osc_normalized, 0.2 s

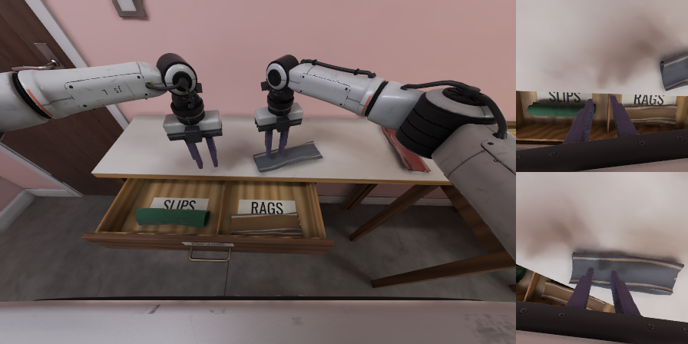R 570 -59 844, 0 0 -100, 27 -96 0, 35. L 498 157 869, 0 0 -100, 15 -99 0, 35. Base. Head 0 52. Camera 145 0 1275, 61 0 -79, 0 -100 0

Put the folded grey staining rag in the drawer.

[0.045, -0.156, 0.016, 0.002, -0.001, 0.013, 0.45, 0.044, -0.111, -0.013, 0.002, -0.003, 0.051, 0.45, 0.000, 0.000, 0.000, 0.000, 0.000]
